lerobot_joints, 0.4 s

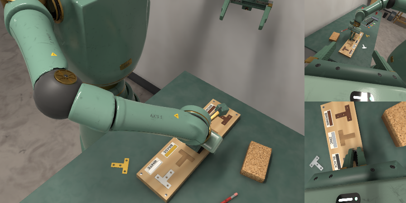R joints 97 25 -114 79 -73 49 -66, 551 -52 36, 0 52 -86, 100 0 1, 13. L joints 25 63 0 119 -84 78 -64, 444 235 271, 26 -88 -40, -95 -30 3, 110. Torso joints 286. Camera 719 -481 676, -45 50 -74, 74 67 0
{"right_j1.pos": 96.7, "right_j2.pos": 25.3, "right_j3.pos": -114.5, "right_j4.pos": 78.8, "right_j5.pos": -73.0, "right_j6.pos": 48.5, "right_j7.pos": -66.4, "right_grip.pos": 12, "left_j1.pos": 25.1, "left_j2.pos": 62.9, "left_j3.pos": -0.4, "left_j4.pos": 118.8, "left_j5.pos": -83.8, "left_j6.pos": 77.8, "left_j7.pos": -63.9, "left_grip.pos": 100, "t1.pos": 285.6}

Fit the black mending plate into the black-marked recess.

{"right_j1.pos": 96.3, "right_j2.pos": 25.2, "right_j3.pos": -114.4, "right_j4.pos": 78.3, "right_j5.pos": -72.9, "right_j6.pos": 48.5, "right_j7.pos": -66.9, "right_grip.pos": 7, "left_j1.pos": 25.2, "left_j2.pos": 62.9, "left_j3.pos": -0.5, "left_j4.pos": 118.7, "left_j5.pos": -83.8, "left_j6.pos": 77.8, "left_j7.pos": -63.9, "left_grip.pos": 100, "t1.pos": 285.6}
